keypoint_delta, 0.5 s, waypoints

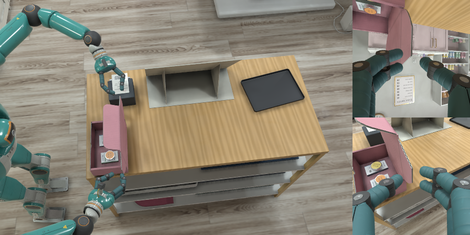R -211 1177 376, 32 46 83, 94 -5 -33, 24, tips 0 -21 145, 12 20 147, -12 20 147. L -242 1180 765, 44 46 -77, 88 -4 48, 24, tips 0 21 145, 12 -20 147, -12 -20 146. Base. Camera 2203, 1 88 47, 100 -1 0

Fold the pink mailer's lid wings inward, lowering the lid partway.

R509518544512501494478503506t500510500i500491500m500491500 L508519464488502495518500509t500492500i500509499m500507500 B500500500
